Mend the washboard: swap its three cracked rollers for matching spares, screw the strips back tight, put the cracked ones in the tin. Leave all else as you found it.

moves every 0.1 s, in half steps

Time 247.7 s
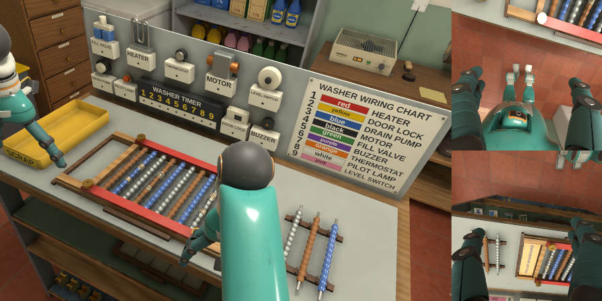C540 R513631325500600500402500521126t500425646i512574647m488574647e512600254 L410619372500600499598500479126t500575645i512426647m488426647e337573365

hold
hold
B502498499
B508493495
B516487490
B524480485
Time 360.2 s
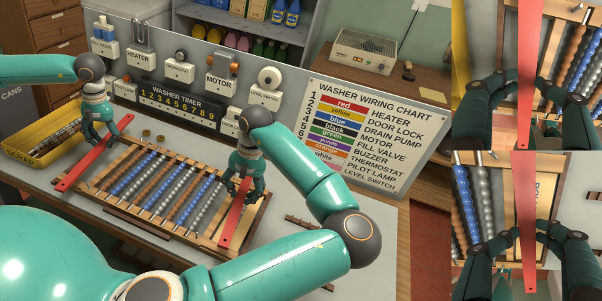C540 R525656391500600500597500475020t500482645i512519646m488519646e562607325 L427657430500600501597500478020t500519644i512481646m488481646e353608419

R448476565500434500500 L548478428500436500500e539478508
R438490574500430500500 L556490415497430500500e555476510
R435496577500428500500 L559496413497426500500
R437500577500428500500 L559500410499426499500
R437502577500428500500 L559502410500426500500
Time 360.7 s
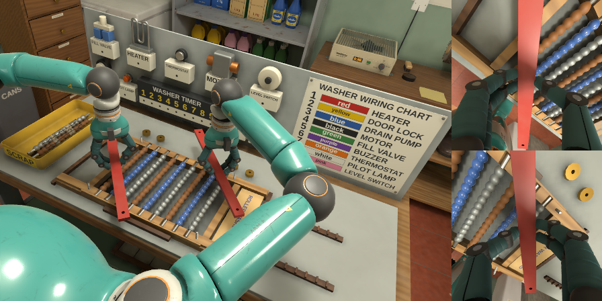C540 R509654411500600500592500539020t500482645i512519646m488519646e549609347 L442655407500600501591500541020t500519644i512481646m488481646e367603422

R436502576500428500500 L558500411499426499500
R436502576501428501500 L559500413499426499500
R436504576501428501500 L557504414499428499500
R441510572501432501500 L554510420499432499500e582474486
R459520550501448501500 L537518443499448499500e562488488
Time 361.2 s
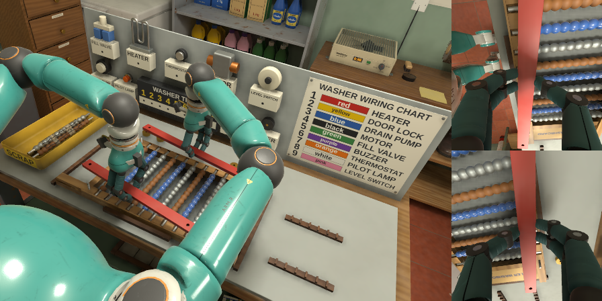C540 R494655429500600499555501584020t500482645i512519646m488519646e529610365 L456656387500600501553500585020t500519644i512481646m488481646e390597421

R479526527503468500500 L520524469497468500500e536504495
R494518511501486499500 L508518488497486500500
R497506503
hold
hold
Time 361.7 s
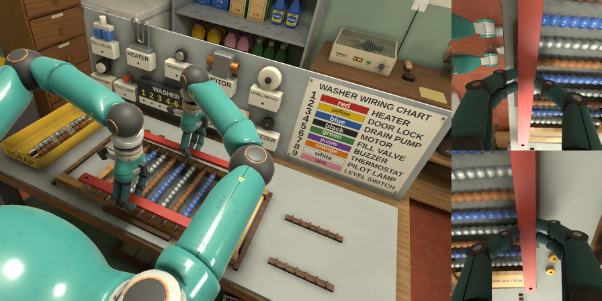C540 R491658433500600500542500591020t500482645i512519646m488519646e525612368 L459659383500600500540500591020t500519644i512481646m488481646e395598420

R500500500 L500500500
R500504500 L500504500
R500510500 L500508500
R500512500 L500512500
R501512499501500501500 L499512499
R501512499 L499512499
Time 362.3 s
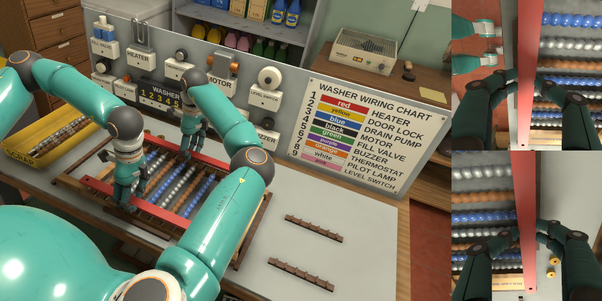C540 R491661433500600500542500591020t500482645i512519646m488519646e525613368 L459661382500600500541500591020t500519644i512481646m488481646e395599421

R500510500 L500510500
R499510501 L500510500
R500510500 L499512501
R500512500 L500512500
R500512500 L500510500
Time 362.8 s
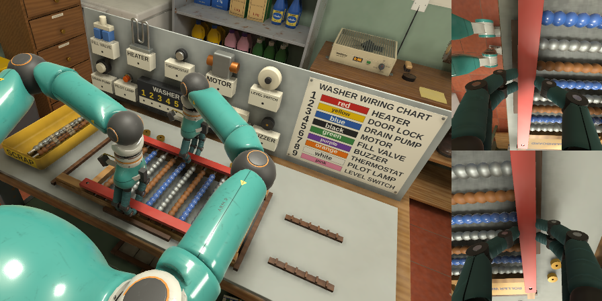C540 R491664433500600500542500591020t500482645i512519646m488519646e526615367 L459664382500600500541500591020t500519644i512481646m488481646e395601421

R499512499 L500510500
L500508500
R500502500 Lt500482493i500516494m500516494
hold
hold
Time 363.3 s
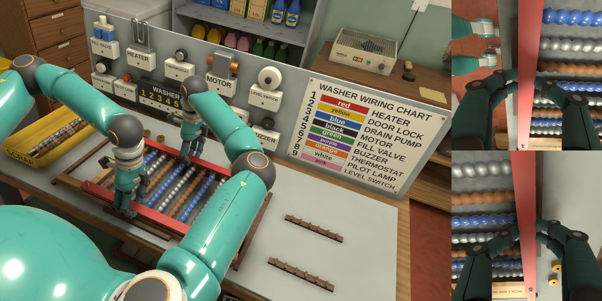C540 R491665433500600500542500591020t500482645i512519646m488519646e526616367 L459666382500600500541500591020t500519645i512481646m488481646e395602421

R501500501
R503500503 L499500499
R501506501 L499506499
R501510501t500515495i500488496m500488496 L499510499t500486495i500512496m500512496
Rt500505498i500496499m500496499 Lt500495499i500504499m500504499
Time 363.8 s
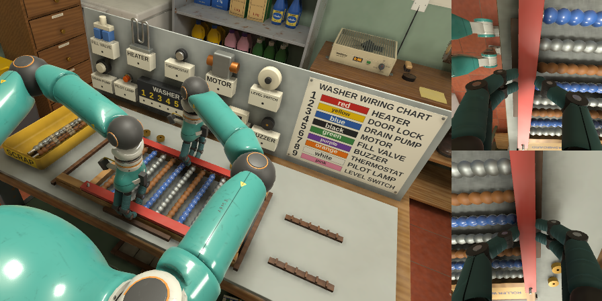C540 R491667433500600500542500591020t500481645i512519646m488519646e526616368 L458667382500600500541500591020t500519645i512482646m488482646e395602421

Rt500499500i500501500m500501500 Lt500501500i500499500m500499500
Rt500499499i500503500m500503500 Lt500502500i500498500m500498500
R500498500t500498499i500504500m500504500 L500496500t500502499i500496500m500496500
R500480500t500497500i500505500m500505500 L500478500t500503499i500496500m500496500
R500462500t500495500 L499458501500498500500t500503500i500496500m500496500
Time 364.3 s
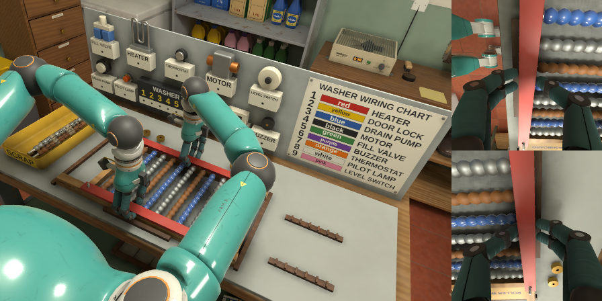C540 R491665433500600500542500591028t500478645i512523646m488523646e526616368 L458666382500600499541501591028t500523645i512478646m488478646e395602421

R508454500 L489450518501484499500t500504500i500497500m500497500
R521458503 L476454540500468500500
R545468505i500501500m500501500 L459468568500454500500i500498500m500498500
R566480505 L449484591500444500500
R590490508 L455496599500442500500e421496498
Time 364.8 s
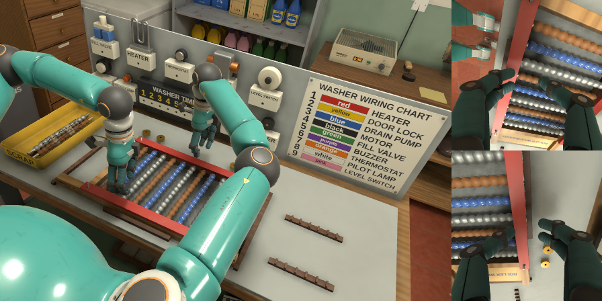C540 R498656434500600500542500591035t500474645i512525646m488525646e528611366 L452656393500600500515500599035t500527645i512475646m488475646e380597421

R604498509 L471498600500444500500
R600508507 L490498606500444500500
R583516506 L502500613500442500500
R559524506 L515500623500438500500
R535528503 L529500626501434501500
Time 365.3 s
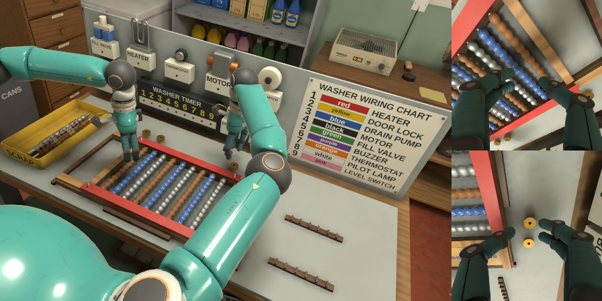C540 R523658436500600500542500591035t500474645i512526646m488526646e533612363 L448656425500600499457501590036t500527645i512474646m488474646e373599421

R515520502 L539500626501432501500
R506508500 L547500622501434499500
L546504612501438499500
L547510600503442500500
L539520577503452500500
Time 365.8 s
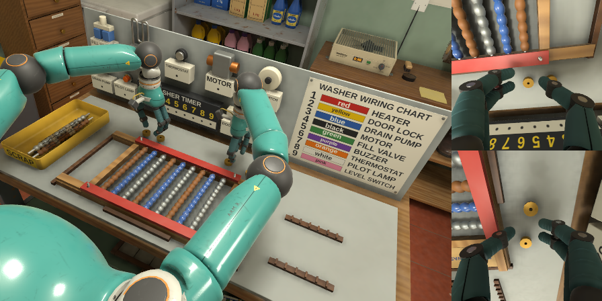C540 R526661436500600500542500591035t500474645i512526646m488526646e533613363 L457656454500600499416501555036t500527645i512474646m488474646e393603422

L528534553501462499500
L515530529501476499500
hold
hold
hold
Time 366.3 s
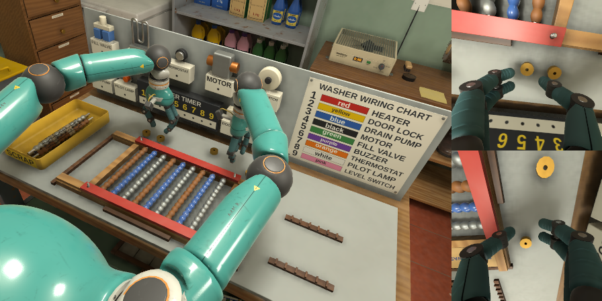C540 R525661436500600500542500591035t500474645i512526646m488526646e533613363 L462662464500600500406500533036t500527645i512474646m488474646e401606421

hold
L503500497 B501501500
L506500492 B503504500
L508500485 B505507500
L508502482 B506509500
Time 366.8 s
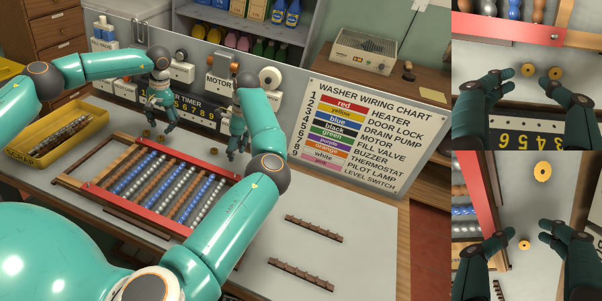C540 R524661438500600501542500591035t500474645i512526646m488526646e533613364 L462662463500600500406500533036t500527645i512474646m488474646e400606423

L510500481 B507509500
L511500479 B507509500
L509500484 B506507500
L506500492 B504504500
hold
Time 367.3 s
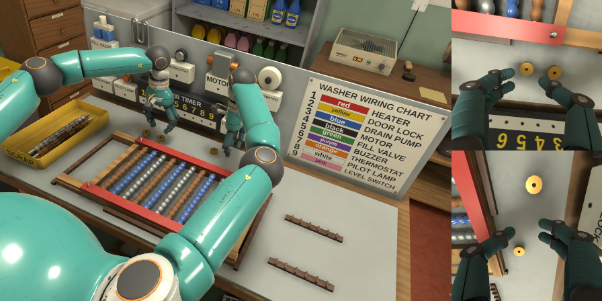C540 R522661443500600500542500591035t500474645i512526646m488526646e530613369 L462662464500600500406500533036t500527645i512474646m488474646e397606427

hold
hold
hold
hold
R487492509
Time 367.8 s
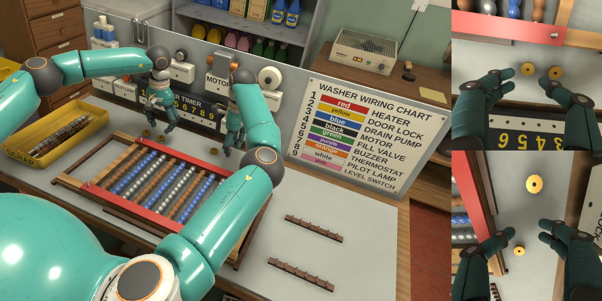C540 R522661442500600500542500591035t500474645i512526646m488526646e530613369 L462662464500600500406500533036t500527645i512474646m488474646e397606427

R472486522
R454488536
R444498542
R450508537
R464516526
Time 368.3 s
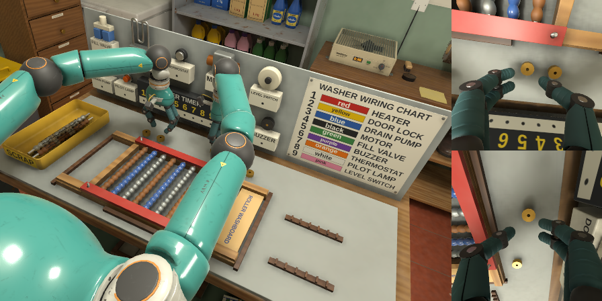C540 R510660452500600500542500591035t500474645i512526646m488526646e515612377 L462662464500600500406500533036t500527645i512474646m488474646e397606427

R484512512500500500500
R496504504
hold
hold
R499520501 L496518501
